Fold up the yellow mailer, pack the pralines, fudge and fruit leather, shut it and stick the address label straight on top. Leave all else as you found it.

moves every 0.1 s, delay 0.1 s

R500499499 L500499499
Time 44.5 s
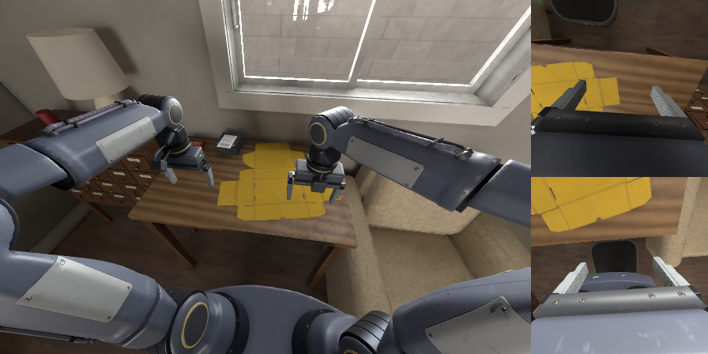C547 R536604326500600500599500488110e578534260 L447603340500600500401500512110e430535264 E508547

E493507
E479521
E468533
E470530
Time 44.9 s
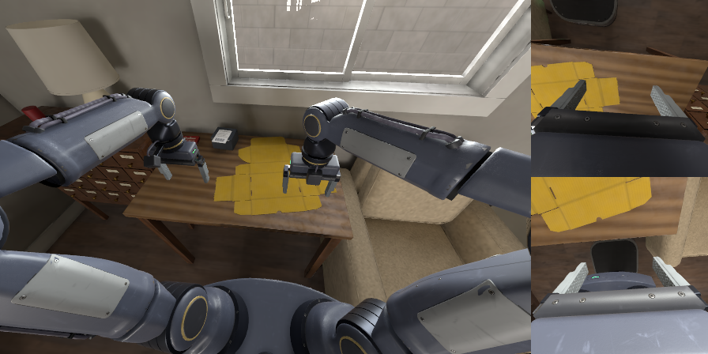C550 R530603328500600500600500495110e576532266 L440602337500600500400500505110e428534260 E504551

hold
hold
hold
R501500499
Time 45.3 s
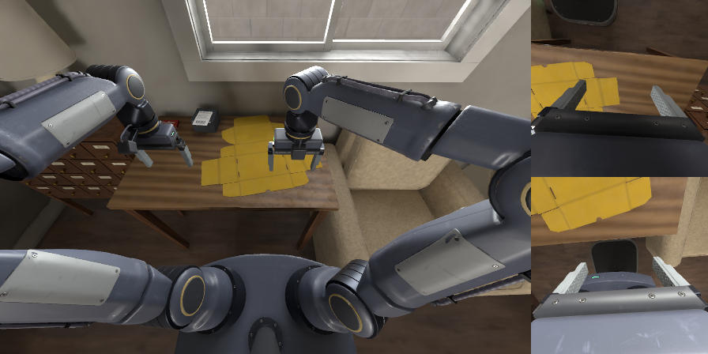C554 R523601331500600500600500501110e573531272 L433601333500600500400500499110e426532256 E500554

hold
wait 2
R500496499 L501497499
R500490499e500491500 L501490499e500491500
R500483499e500482500 L500482499e500482500
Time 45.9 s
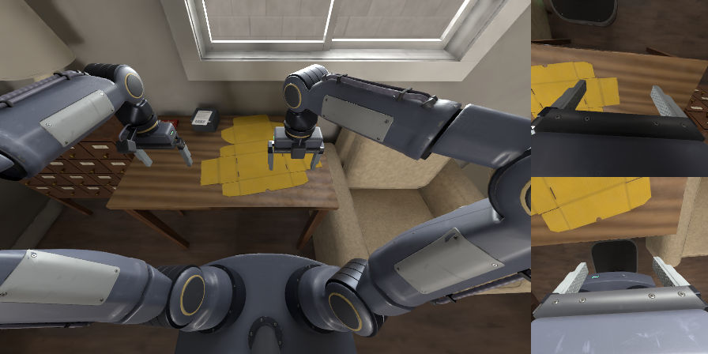C554 R523601331500600500600500501110e573531272 L433600333500600500400500499110e426532255 E500554

R500477499e500478500 L500476499e500478500
R501474499e500479500 L501474499e500479500
R501474499e500479499 L501474499e500479500
R501478499e500479500 L500478499e500479500
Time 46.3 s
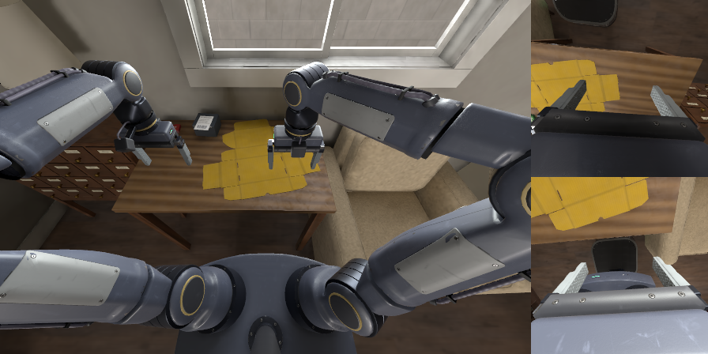C554 R523599331500600500600500501110e573531271 L433599333500600500400500499110e426532255 E500554

R500480499e500480501 L500480499e500480500
R500480499e500480501 L500480499e500479500
R500480499e500479500 L500479499e500479500
R501481499e500479500 L501481499e500479500
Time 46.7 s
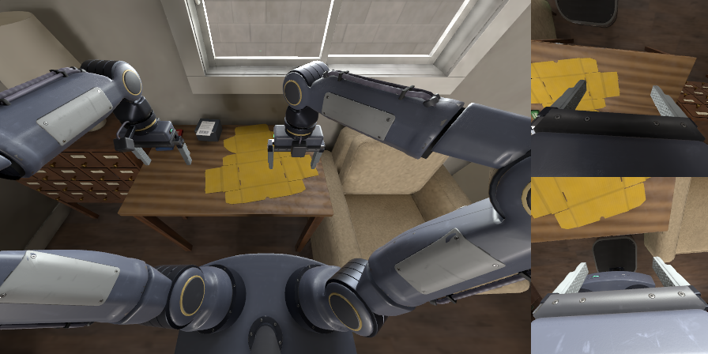C554 R523600331500600500600500501110e573531272 L433599333500600500400500499110e426532255 E500554

R501485499e500479501 L501486499e500479501
L501493499
hold
hold
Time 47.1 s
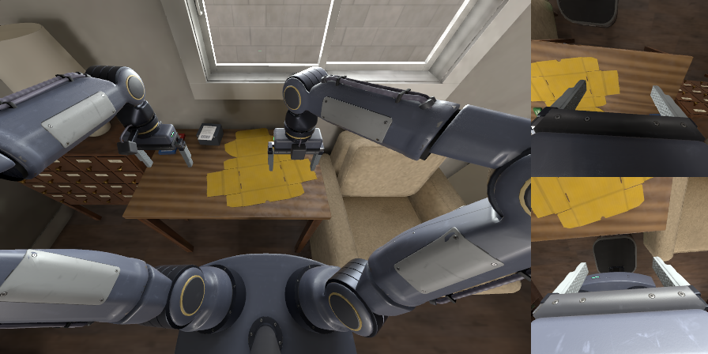C554 R523602331500600500600500501110e573531272 L433601333500600500400500499110e426532256 E500554

hold
hold
L500499499 B499501499
R500499499 B493506493
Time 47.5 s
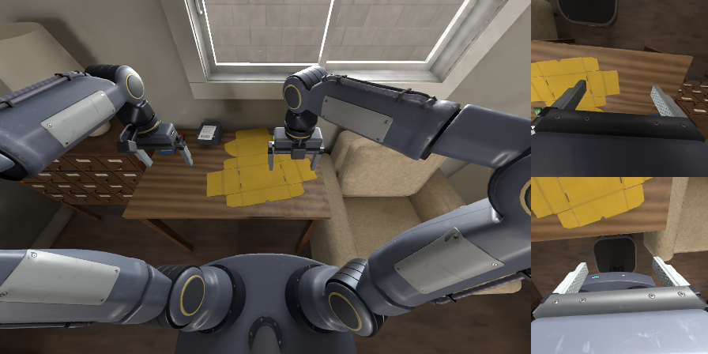C554 R523602331500600500600500501110e573531272 L433601333500600500400500499110e426532256 E500554

B482515483
B470525472
B463531466
B462532464
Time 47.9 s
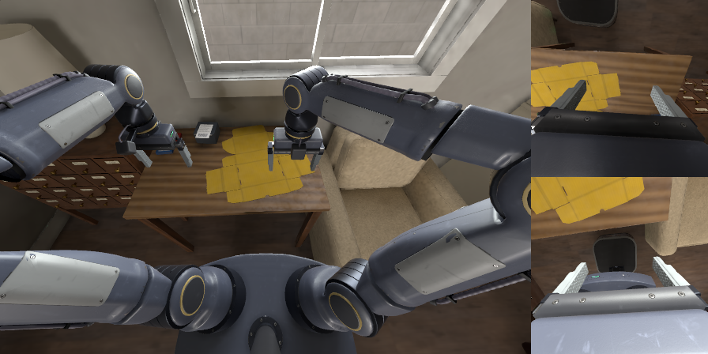C554 R523601330500600500600500501110e574531274 L433601332500600500400500499110e427532256 E500554

B467528468
B476520477
B490509490
hold
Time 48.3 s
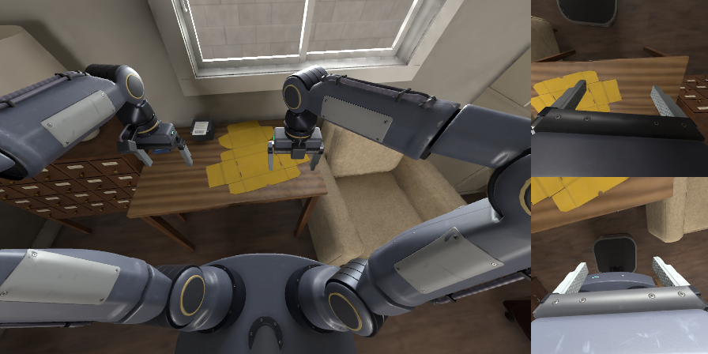C554 R523601331500600500600500501110e574531273 L433601334500600500400500499110e427532257 E500554

hold
hold
hold
hold
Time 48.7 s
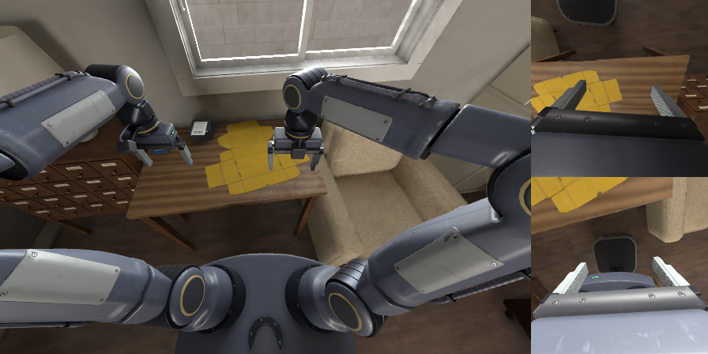C554 R523601331500600500600500501110e573531272 L433601333500600500400500499110e426532256 E500554

hold
hold
hold
R501502498499500501500
R502508497496499502500
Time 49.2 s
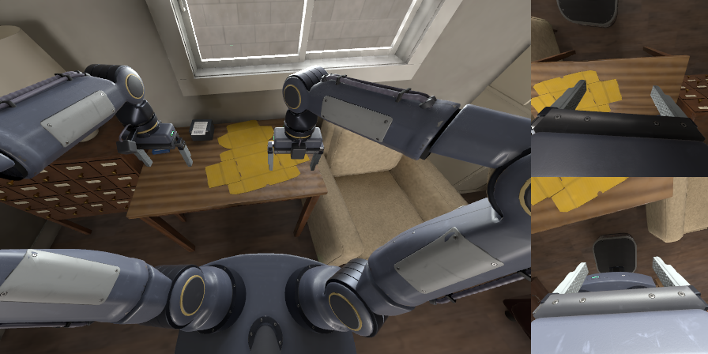C554 R523602331500600500600500501110e573531272 L433601333500600500400500499110e426532256 E500554

R505517495492498505500
R507525493488498509500e498501508
R508531491485499513500e496502510
R508535491485500517500e497503514
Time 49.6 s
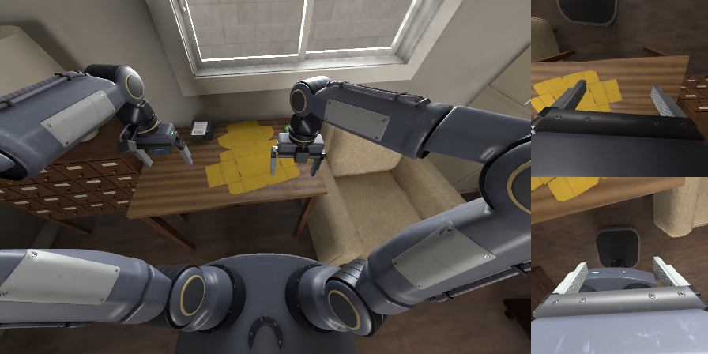C554 R525610329490598485599510503110e573532275 L433601333500600500400500499110e426532256 E500554

R509536492486503520500e499505516
R510536495488506523500e499506518
R512535500492510524500e500507519
R516532505498515523500e502507518
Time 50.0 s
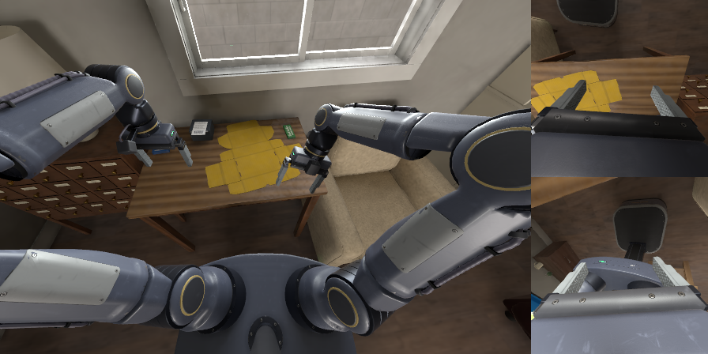C554 R529626327460586468591540492110e572534283 L433601333500600500400500499110e426532256 E500554

R521531510502518520500e503507517
R525530513506520515500e503508517
R530529514508521510500e504508516
R533526512509520505500e504507513
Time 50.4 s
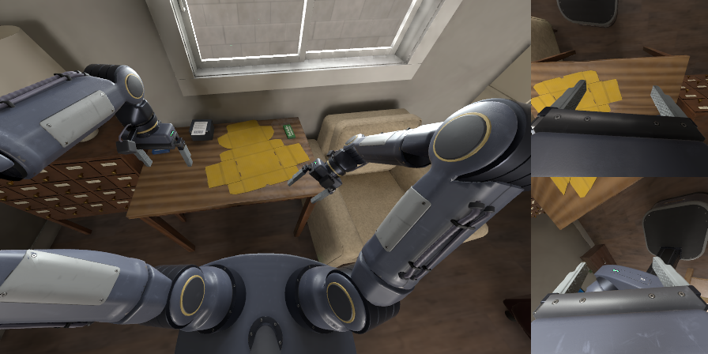C554 R538640331432572486572563472110e574538290 L433601333500600500400500499110e426532255 E500554

R533523509508517501500e504507511
R529518505506514499500e503506509
R522513503504510498500e502504506
R512507501502506499500e501502503
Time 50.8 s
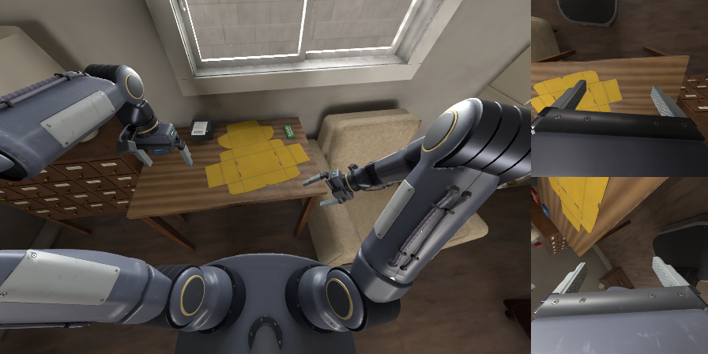C554 R552649335430570511562568462110e575540294 L433601333500600500400500499110e426532255 E500554

R504502500501502499500
hold
hold
hold
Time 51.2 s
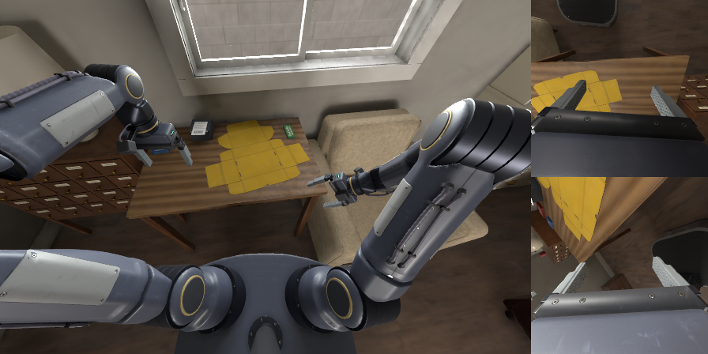C554 R553650336431571514562568461110e575540294 L433601333500600500400500499110e426532256 E500554

hold
hold
R500499498
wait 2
R500499499
hold
L501500503500499500500
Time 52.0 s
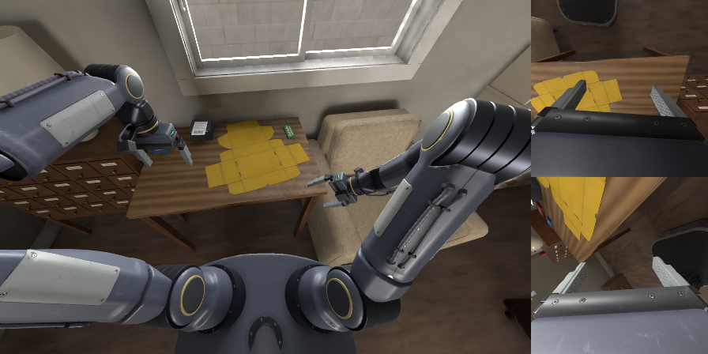C554 R553650336431571514562568461110e575540294 L433601333500600500400500499110e426532256 E500554

L504502508500497500500
L506504515500495500500
L509505521500494500500
L512507526500493499500
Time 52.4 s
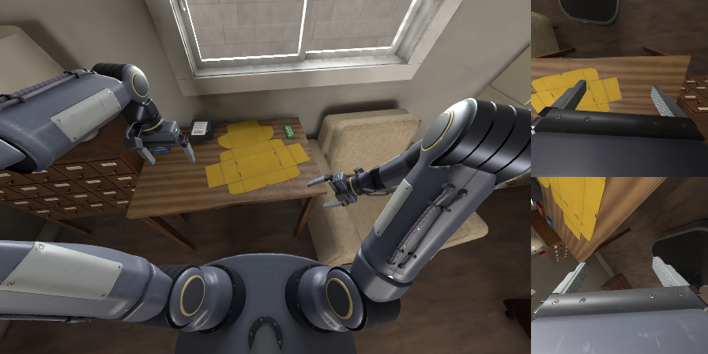C554 R553650336431571514562568461110e575540294 L434602337500600500400500495110e426533260 E500554

L515510531500491499500
L518513535501489500500
L523516539501487500500
L526520540500487500500
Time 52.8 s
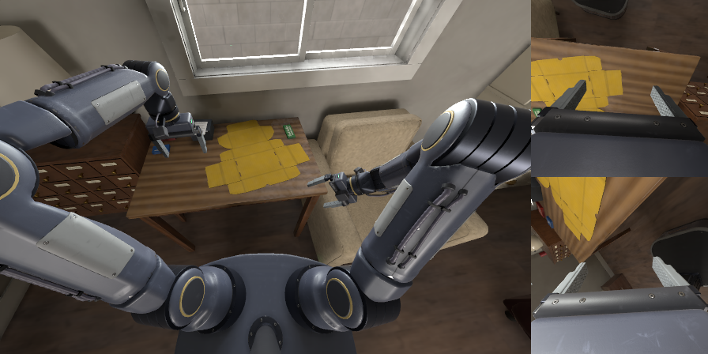C554 R553650335431571514562568461110e575540294 L442607353501600500402501479110e429536279 E500554

L529524540500486500500
L532527540500486500500
L536531540501485500500
L539535538501485500500
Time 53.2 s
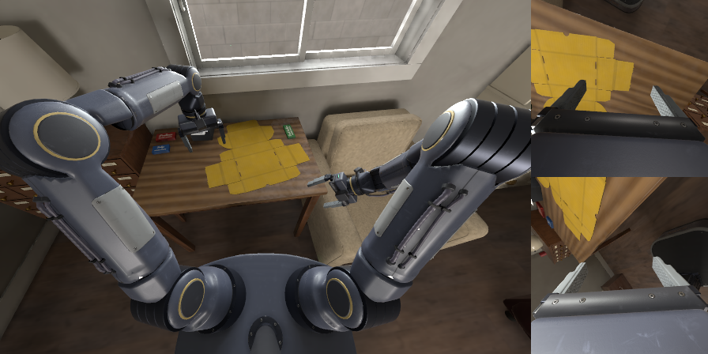C554 R553650335431571514562568461110e575540294 L455618371501600499409500459110e438543299 E500554

L540537534501485500500
L541539530501485500500
L540539526501486500500e526532534
L539539522501487500500
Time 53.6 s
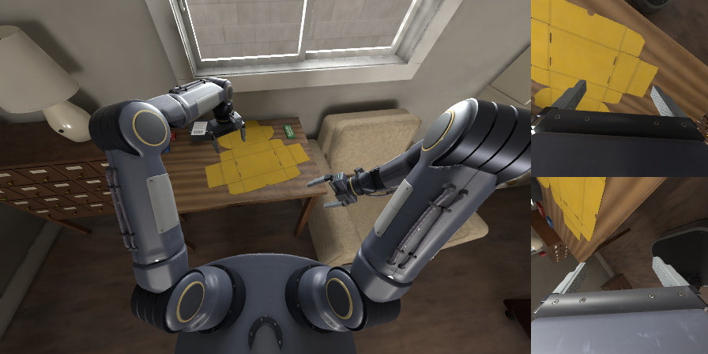C554 R553650335431571514562568461110e575540294 L471635385500600499420500439110e450556315 E500554

L537539518501487500500
L534535513501489500500
L530533509501490500500
L525528506500492500500
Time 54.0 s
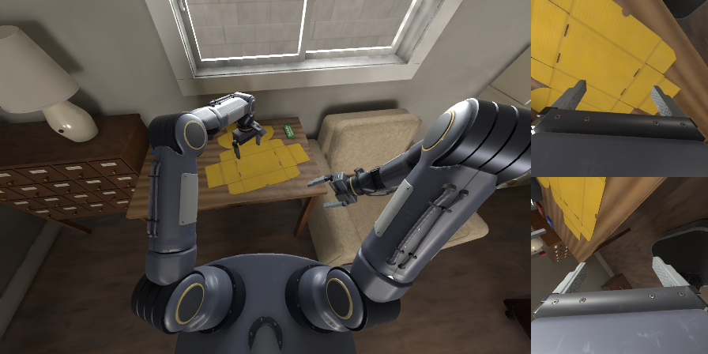C554 R553650335431571514562568461110e575540293 L487651393500600500433500426110e461568324 E500554

L520523504500493500500
L516517502501495500500e509516507
L511511501501497500500
L504505500
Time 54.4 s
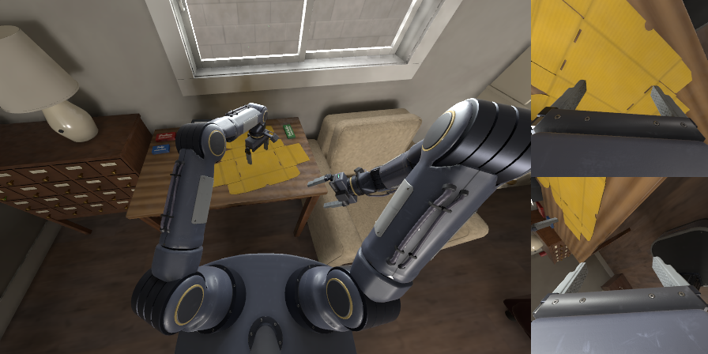C554 R553650335431571514562568461110e575540293 L496661395500600500440499420110e466575328 E500554

hold
hold
hold
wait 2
L499499498
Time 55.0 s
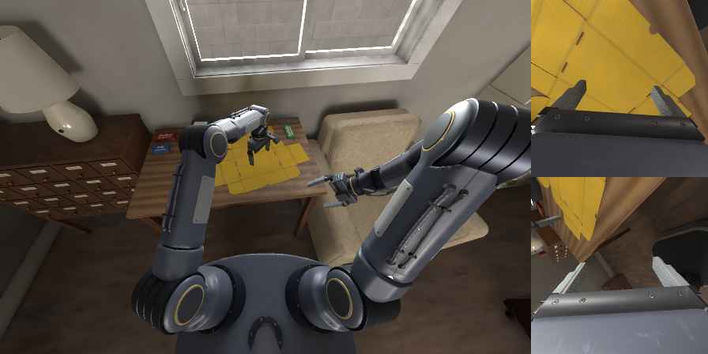C554 R553650335431571514562568461110e575540293 L496661395500600500440500420110e466576328 E500554

hold
hold
R493519492507500510460 L499515499500500499460
R488539485514501520460 L499531498500500499460
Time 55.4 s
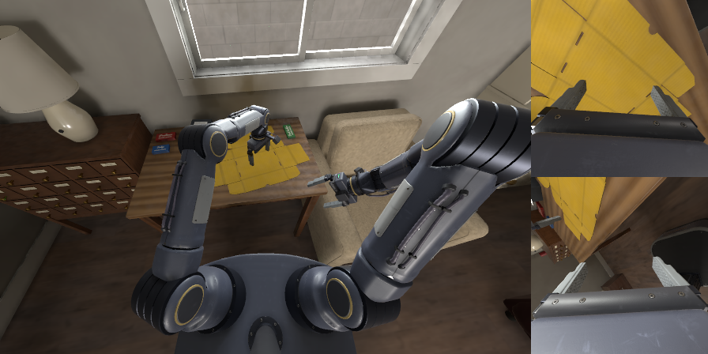C554 R552653334427566516558573464110e578543298 L496664395500600500440500420110e466576329 E500554

R487548483516502524460 L500538498500500500460
R487547482517502524500e550585550 L501534498
R486543482517503523460e548594537 L500526498501500500460
R484540483517505522460e544600521 L499518499500500500460
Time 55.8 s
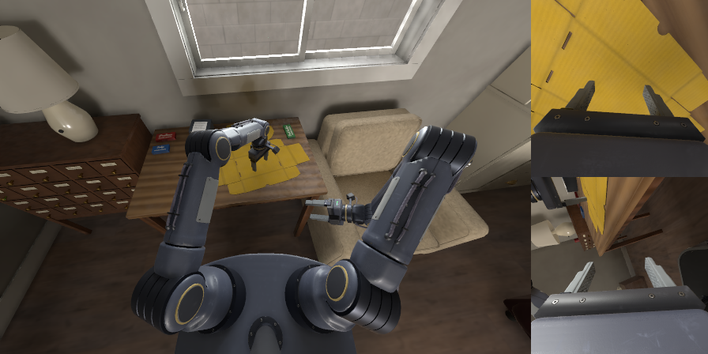C554 R546673327410531530526595483070e598578317 L496679394500600500440500420067e467583331 E500554

R480533485516509520470e536595506 L499512499500500500460
R477526486514512518500 L499511499500500500460
R484514491508509511500 L499506499500500500462
hold
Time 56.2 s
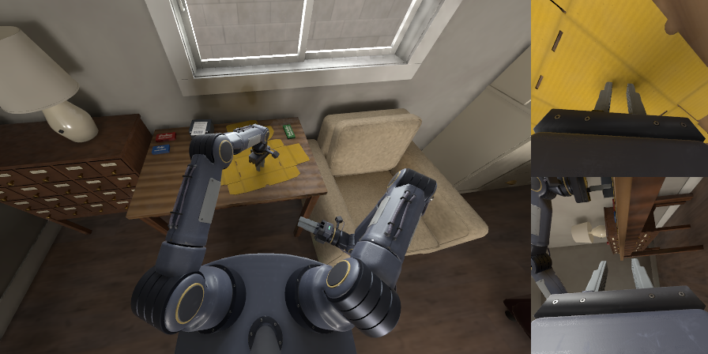C554 R539685322411500546500600500040e610612317 L496684394500600500440499420010e467587332 E500554

hold
R499500499500500499500
hold
hold
